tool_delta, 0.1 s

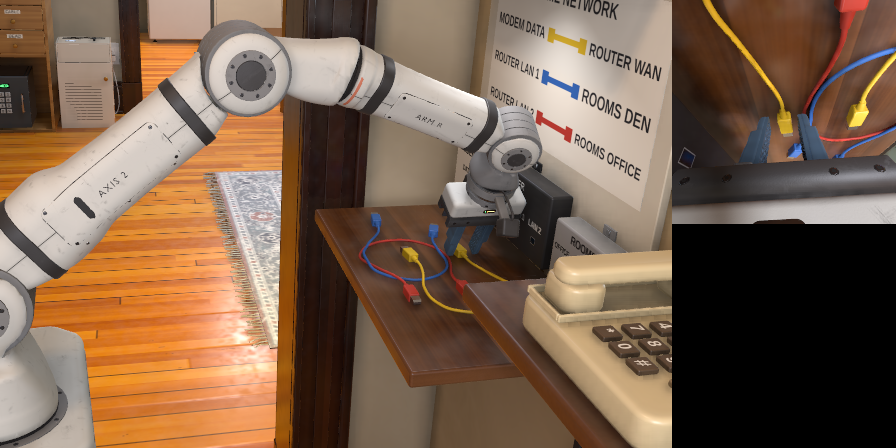R 218 491 1138, -13 89 45, -96 0 -26, 30. Camera 1370, 2 38 93, 100 -5 0

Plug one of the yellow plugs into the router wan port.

R502500503
